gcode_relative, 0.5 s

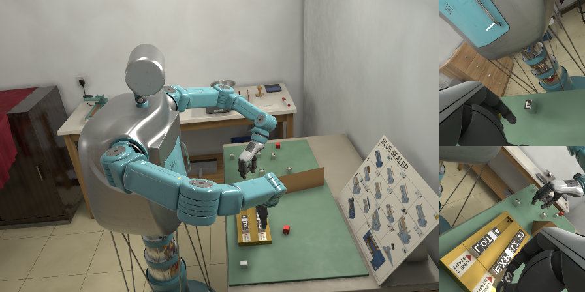R 432 -116 87, 2 -7 -100, -21 97 -7, 6, tips 15 32 124, 16 63 125, 6 44 64. L 363 191 79, 1 -1 -100, 60 80 -1, 23, tips 16 -21 124, 15 -73 126, 6 -44 74. Base. Camera 498 -1062 912, -17 86 -48, 99 14 -10

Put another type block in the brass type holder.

T1 G91 G1 X-16.9 Y24.2 Z0.6 A-0.5 B0.0 C-21.5 S0.0
T1 M100 (middle) 0.0 0.5 -1.4
T2 G91 G1 X14.9 Y55.0 Z-1.2 A0.2 B0.2 C10.9 S22.4
